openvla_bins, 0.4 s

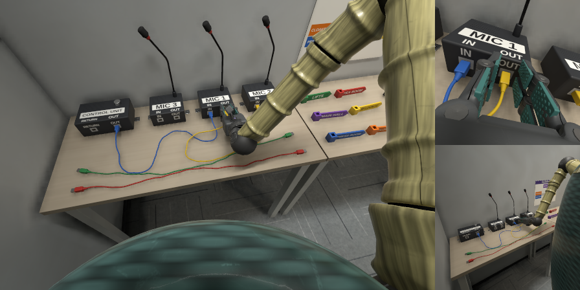R 40 -141 839, -20 -57 80, 98 -16 12, 30. Base. Camera 634, 0 -61 -79

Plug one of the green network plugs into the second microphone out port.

132 129 111 121 132 130 68 128 128 128
